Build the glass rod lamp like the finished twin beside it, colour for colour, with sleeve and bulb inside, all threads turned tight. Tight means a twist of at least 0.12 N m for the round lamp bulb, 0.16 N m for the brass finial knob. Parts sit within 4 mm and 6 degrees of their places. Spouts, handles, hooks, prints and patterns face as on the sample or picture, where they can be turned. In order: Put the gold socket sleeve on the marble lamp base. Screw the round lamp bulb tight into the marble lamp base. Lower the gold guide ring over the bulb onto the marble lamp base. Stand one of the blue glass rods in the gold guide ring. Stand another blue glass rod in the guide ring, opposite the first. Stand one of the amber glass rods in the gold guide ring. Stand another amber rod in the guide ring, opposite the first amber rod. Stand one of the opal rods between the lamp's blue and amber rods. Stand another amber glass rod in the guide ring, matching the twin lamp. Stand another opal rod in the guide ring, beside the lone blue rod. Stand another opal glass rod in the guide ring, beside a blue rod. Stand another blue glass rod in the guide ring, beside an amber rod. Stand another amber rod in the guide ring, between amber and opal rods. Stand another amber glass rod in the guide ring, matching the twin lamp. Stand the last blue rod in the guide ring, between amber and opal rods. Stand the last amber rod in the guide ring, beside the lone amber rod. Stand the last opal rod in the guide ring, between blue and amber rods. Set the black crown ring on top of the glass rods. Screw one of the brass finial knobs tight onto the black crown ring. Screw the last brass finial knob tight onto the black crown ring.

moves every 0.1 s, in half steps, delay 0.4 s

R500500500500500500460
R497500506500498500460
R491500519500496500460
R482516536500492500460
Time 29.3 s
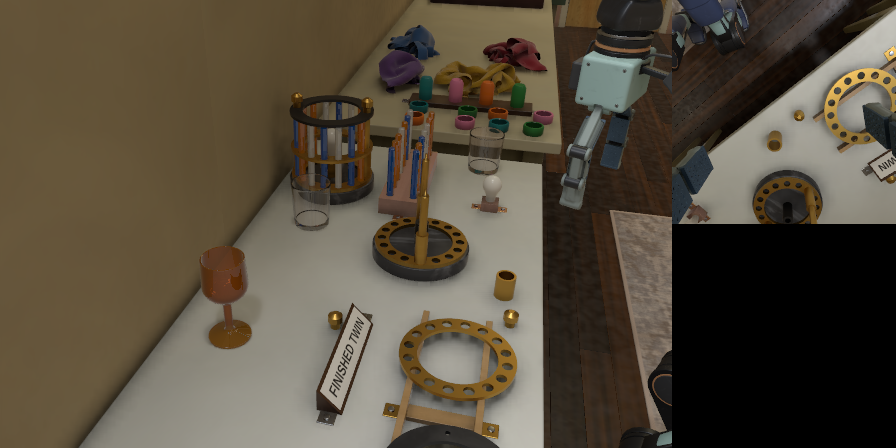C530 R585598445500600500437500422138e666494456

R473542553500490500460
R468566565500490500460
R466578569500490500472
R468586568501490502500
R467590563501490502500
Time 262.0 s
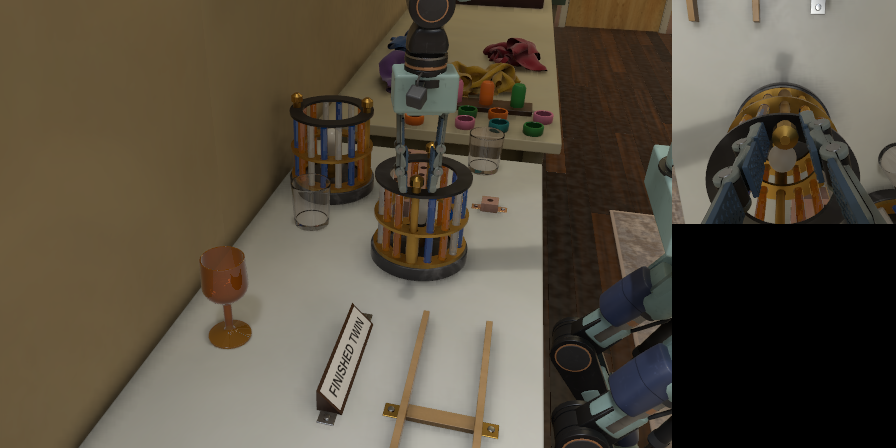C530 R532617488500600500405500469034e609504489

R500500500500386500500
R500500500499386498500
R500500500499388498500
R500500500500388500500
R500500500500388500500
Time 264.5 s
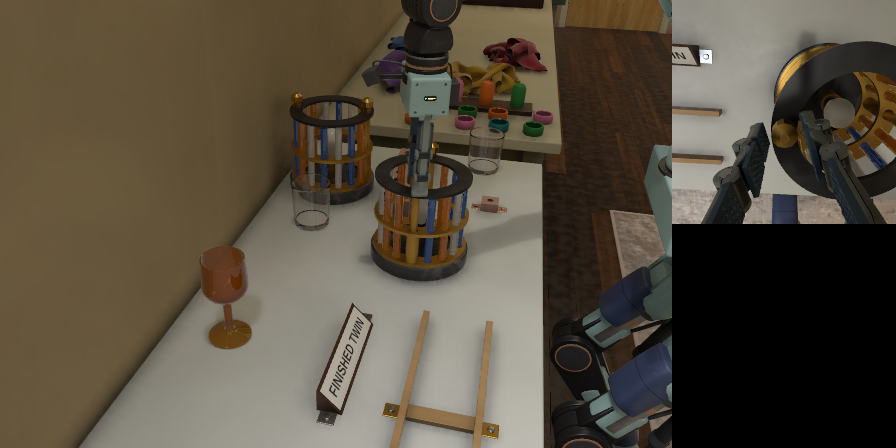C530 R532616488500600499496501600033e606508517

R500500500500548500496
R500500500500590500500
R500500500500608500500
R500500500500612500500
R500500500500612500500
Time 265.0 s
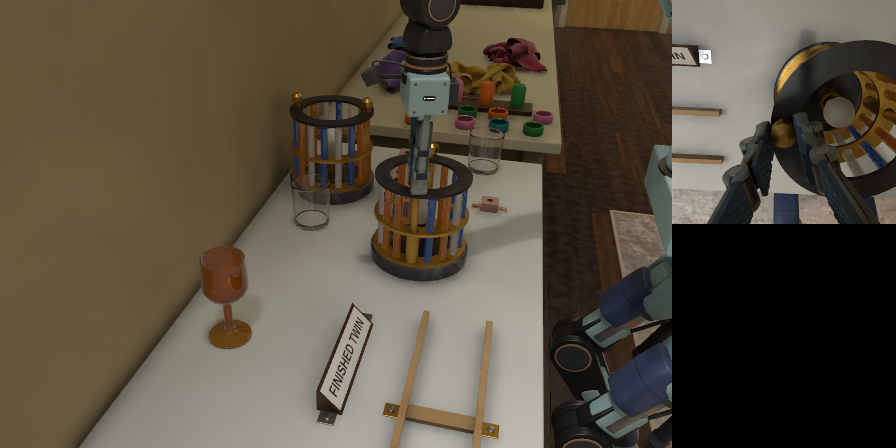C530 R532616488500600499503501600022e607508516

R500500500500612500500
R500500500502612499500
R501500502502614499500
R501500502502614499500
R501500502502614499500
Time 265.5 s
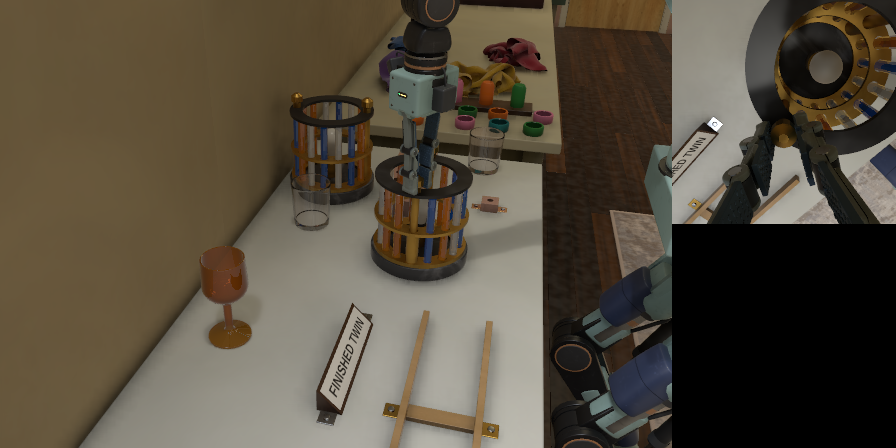C530 R532616488500600499591500541022e608505508

R501500502500612500500
R503500501500612500500
R503500501499612498500
R503500501499612498500
R503500501501612497500
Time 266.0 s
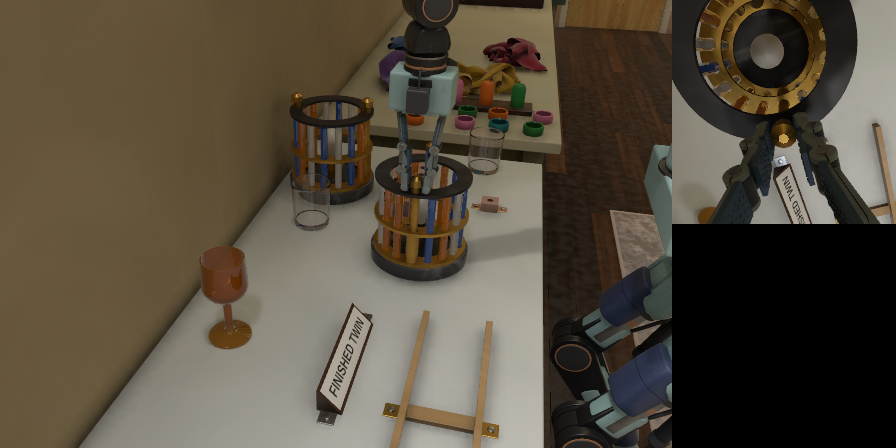C530 R532616488500600499580500439022e609504501

R503500501499614498500
R503500501499614498500
R503500501499612498500
R502500499500612500500
R503500498500614500500
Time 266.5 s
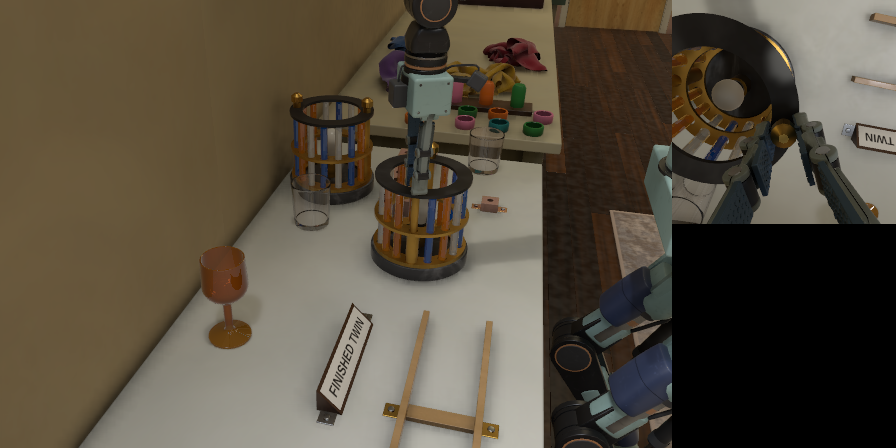C530 R532616488500600499486499401022e609504495

R502500499500614500500
R502500499500612500500
R502500499500612500500
R501500497500604500500
R501500497500564500500
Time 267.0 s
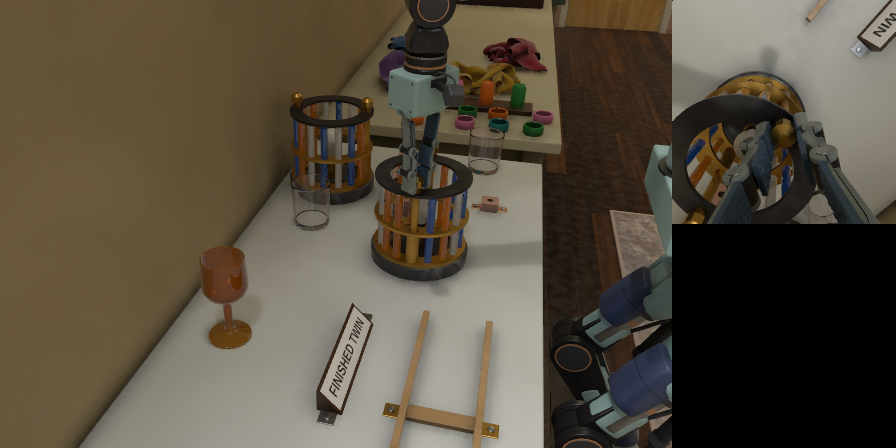C530 R532617488500600499407500465022e609504489

R501500497500522500500
hold
hold
R501500497500500500512
hold
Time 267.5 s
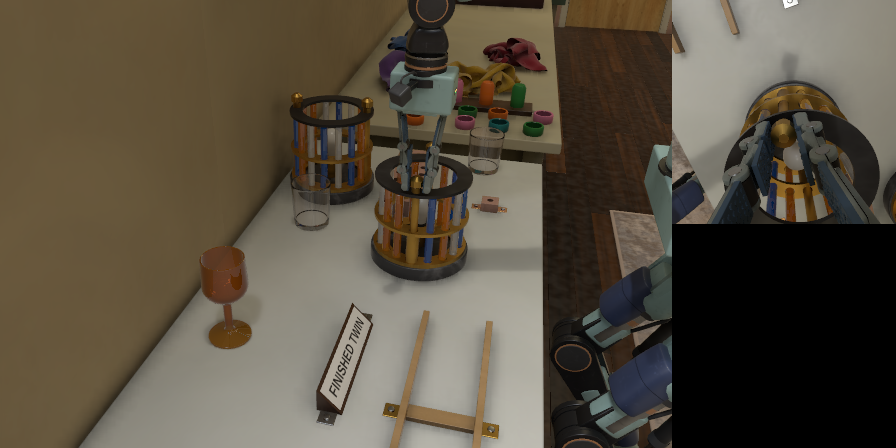C530 R532617488500600500406500534022e610504485

hold
hold
R498500501500490500500
R498500501500452500500
R501500502500410500500
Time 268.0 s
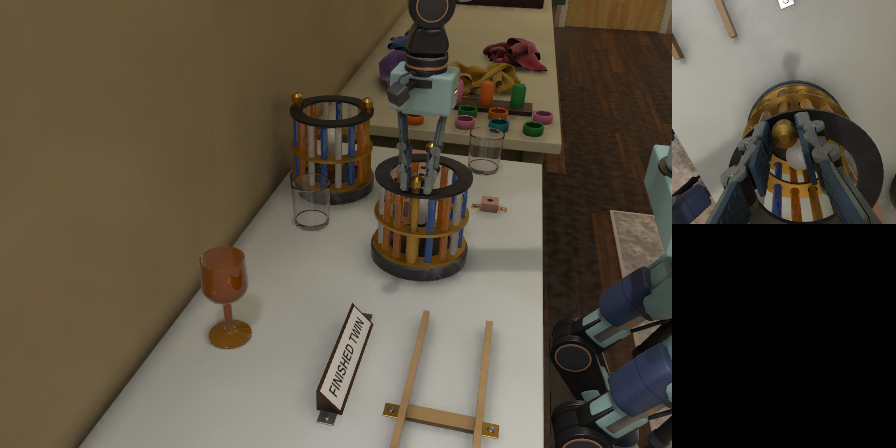C530 R532617488500600500406500535034e610504485

R501500502500390500500
R500500500500388500500
R497500499500388500500
R498500501500386500500
R500500500500388500500
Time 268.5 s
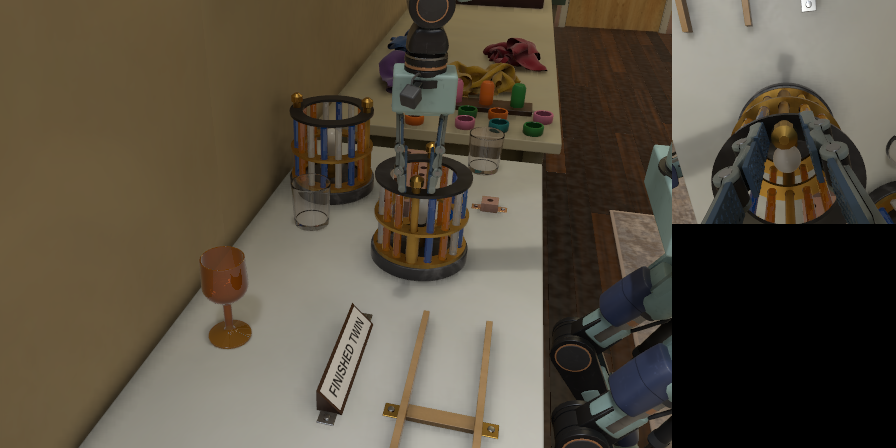C530 R532617488500600499401500489034e610504488

R500500500500388500500
R500500500500388500500
R500500500500386500500
R500500500500386500500
R500500500500388500500
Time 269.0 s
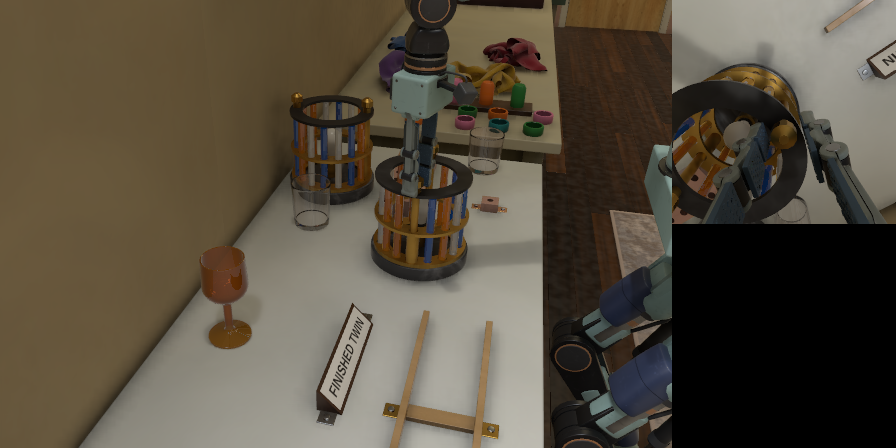C530 R532617488500600499461499408034e609504494

R500500500500388500500
R500500500500388500500
R500500500500388500500
R500500500500388500500
R500500500500386500500
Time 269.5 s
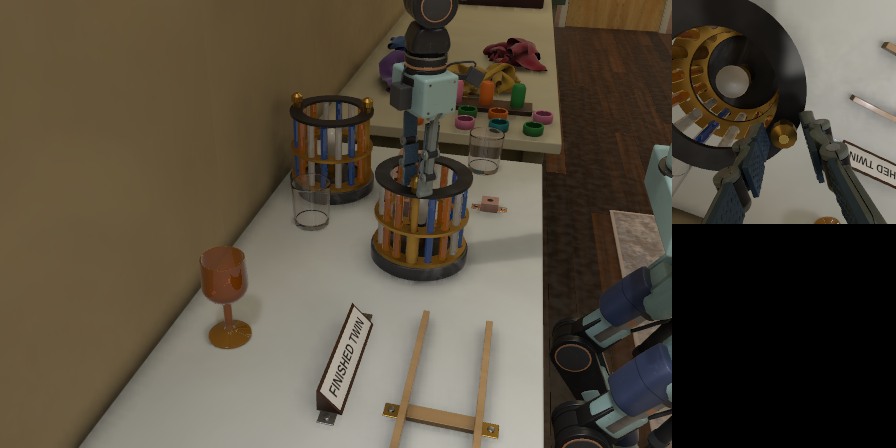C530 R532616488500600499561499421034e609504501

R500500500500386500500
R500500500500386500500
R500500500500388500500
R500500500500388500500
R500500500500388500500
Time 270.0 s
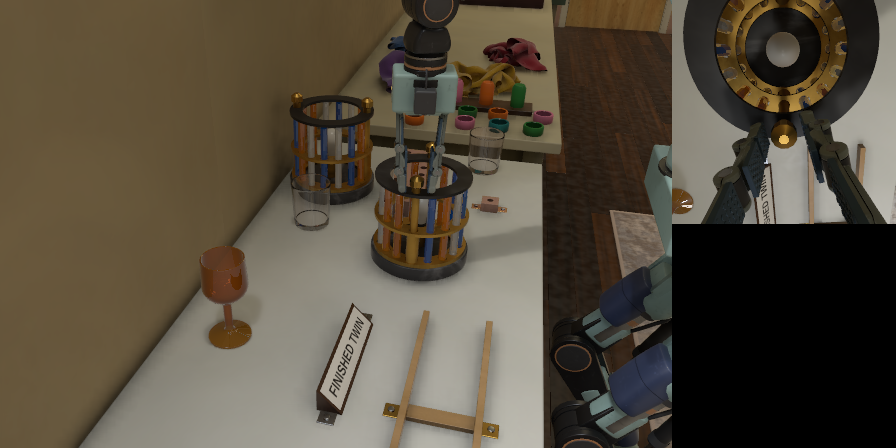C530 R532616488500600499599500516034e608505507

R500500500500388500500e497508523
R500500500498396501500
R502500499500436500500
R501502502500476500500
hold
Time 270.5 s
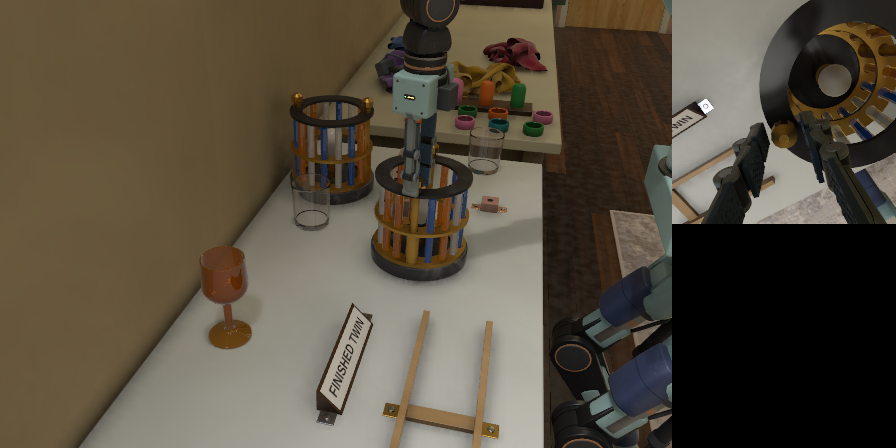C530 R532616488500600499535501594034e607507514

R500500500
R500500500500502500485
hold
hold
hold
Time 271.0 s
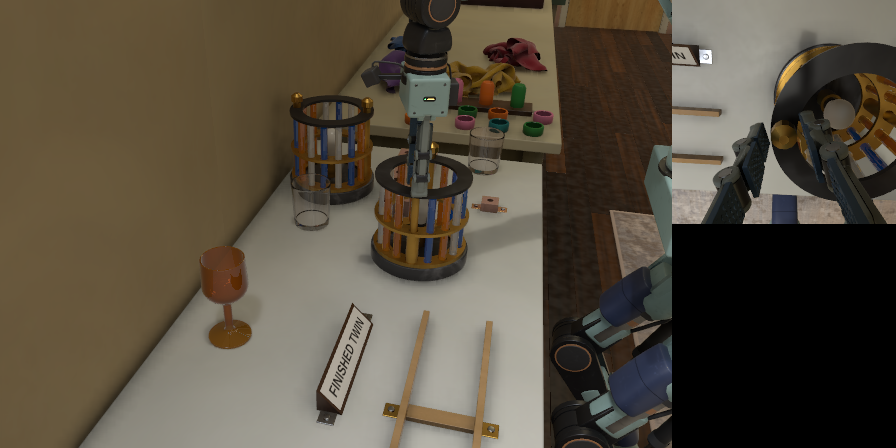C530 R532616488500600499495501600034e607508517

R500500500500508500500
R500500500500548500500
R502500499500590500496
R502500499500608500500
R502500499500610500500
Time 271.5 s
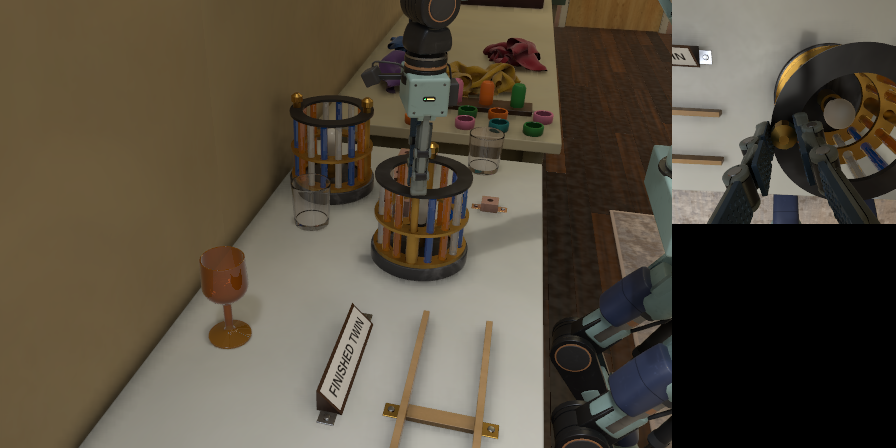C530 R532616488500600499497501600022e607508516

R502500499500612500500
R502500499500612500500
R502498499500614500500
R502498499500614500500
R502498499500612500500
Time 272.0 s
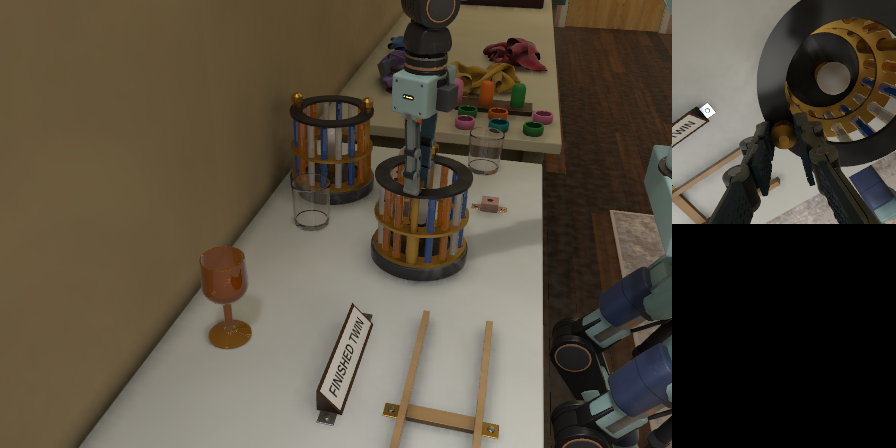C530 R532616488500600499581501559022e608506509

R502498499500612500500
R502498499500614500500
R502498499500612500500
R500500500500612500500
R500500500500614500500
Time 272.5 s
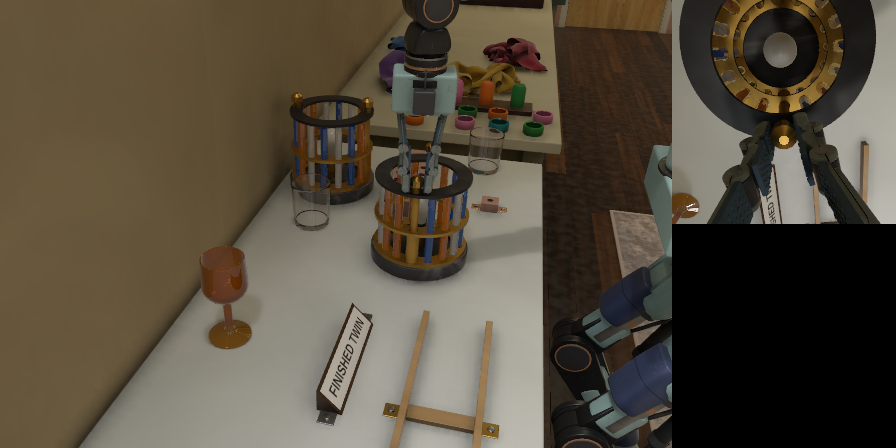C530 R532617488500600499591500458022e609504502

R500500500500614500500
R500500500500612500500
R500500500500612500500
R500500500500614500500
R500500500500616500500
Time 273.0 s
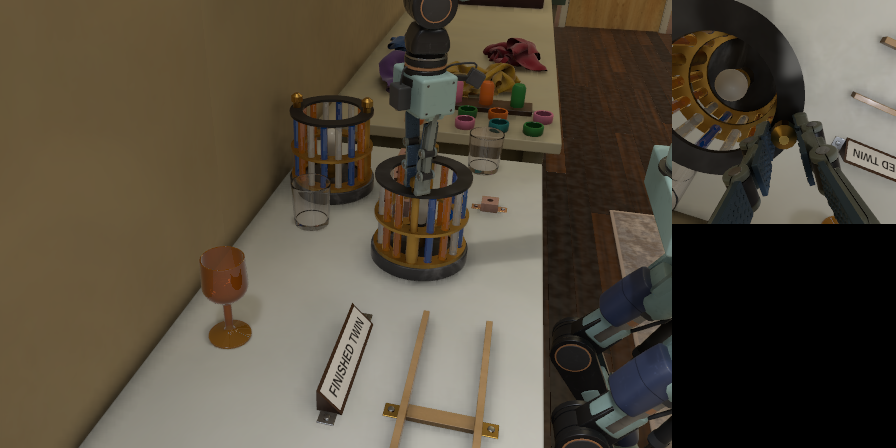C530 R532617488500600500507500400022e609504496

R500500500500614500500
R500500500500614500500
R500500500500614500500
R500500500500616500500
R500500500500608500500
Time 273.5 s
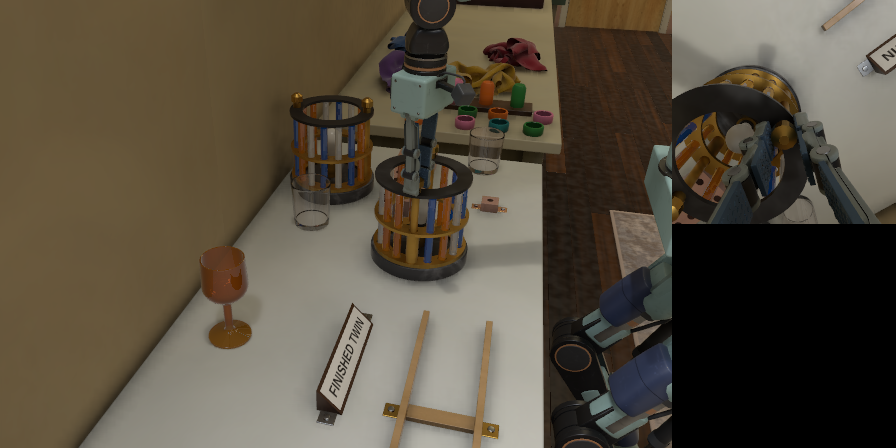C530 R532617488500600499417500444023e609504490

R500500500500568500500
R500500500500526500500
hold
hold
R500498500500500500490
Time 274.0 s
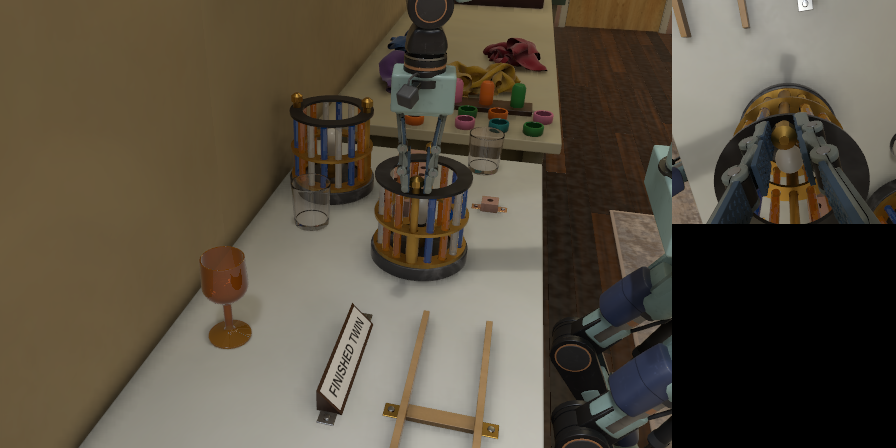C530 R532617488500600499404500529023e609504485

hold
hold
hold
R500498500500504500500
R500498500500524500500
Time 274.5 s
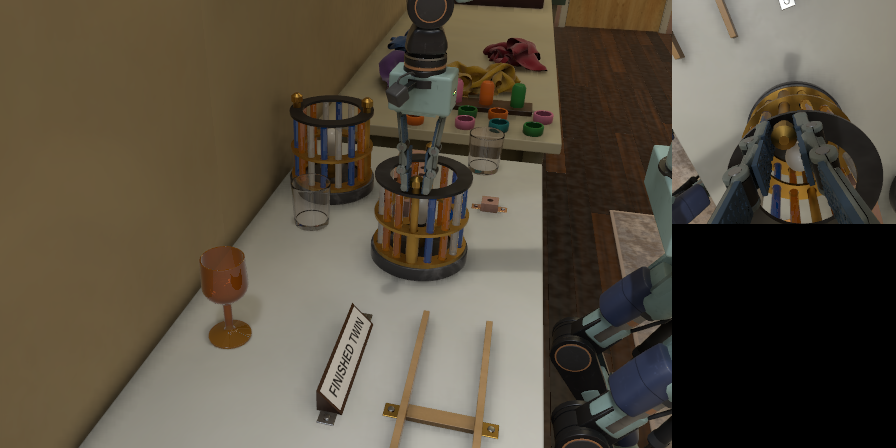C530 R532617488500600499406500534022e609504485

R500498500500542500500
R501498502500532500500
R503498501500514500500
hold
hold
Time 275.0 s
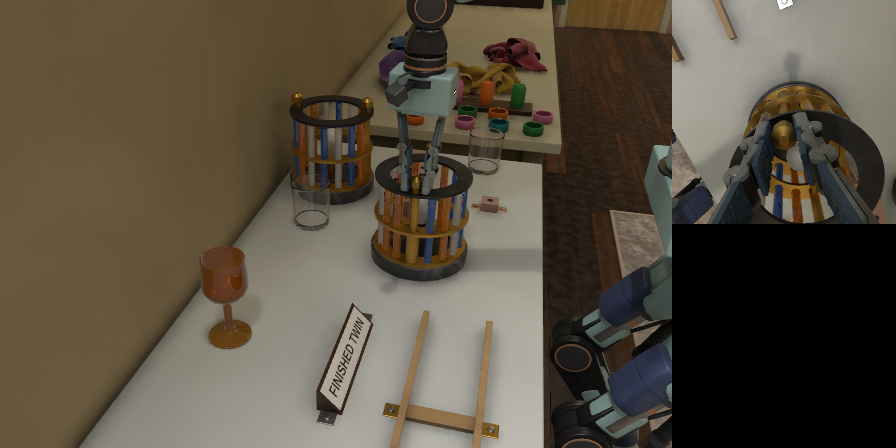C530 R532617488500600499410500544022e609505484

R502498499500502500518
hold
hold
hold
R500502500
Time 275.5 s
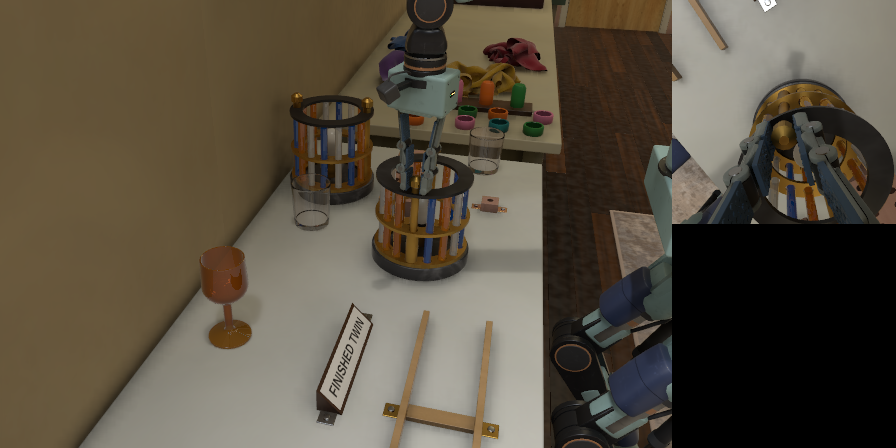C530 R532617488500600499415500552022e609505484

hold
R500498500
R500478500
R500456500
R500438500
R498426501
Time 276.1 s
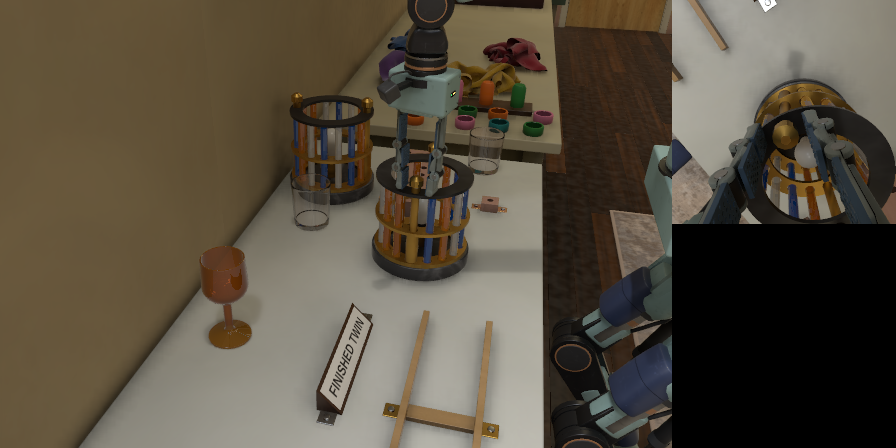C530 R532617488500600499415500553040e610504483

R500422500
R500424500
R500438500
R500454500
R500476500
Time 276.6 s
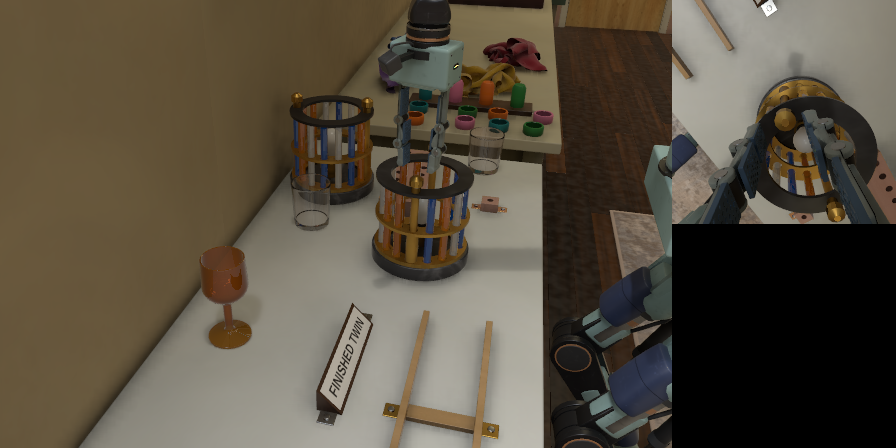C530 R532600488500600499415500553040e616501485

hold
hold
hold
hold
hold
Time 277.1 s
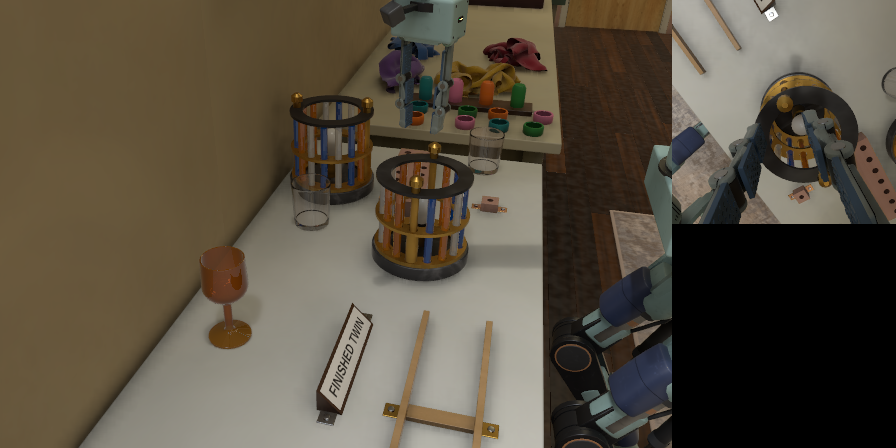C530 R532589488500600499415500553040e618500486

hold
hold
hold
hold
hold
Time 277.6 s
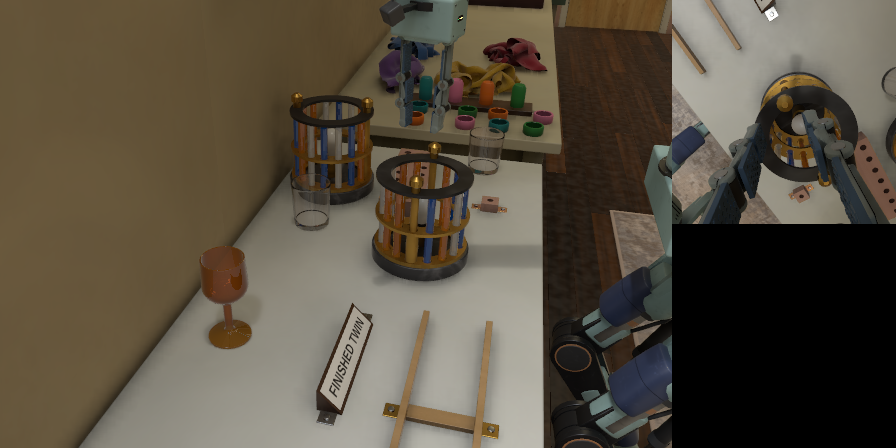C530 R532589488500600499415500553040e618500486

hold
hold
hold
hold
hold
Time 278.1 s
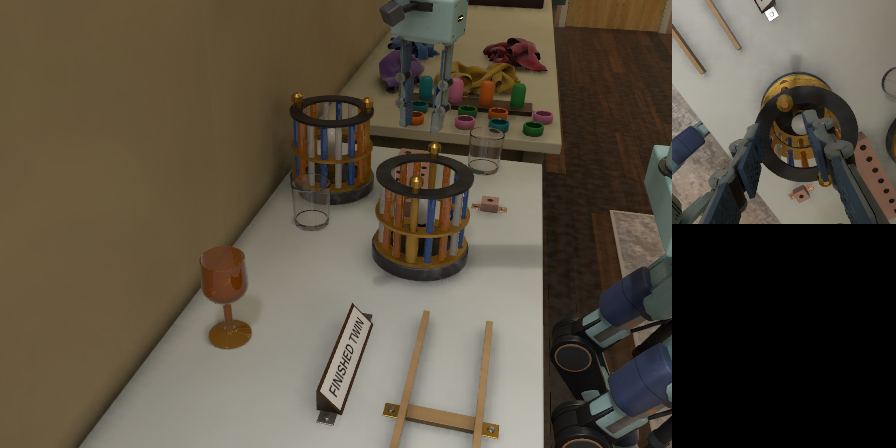C530 R532589488500600499415500553040e618500486

done
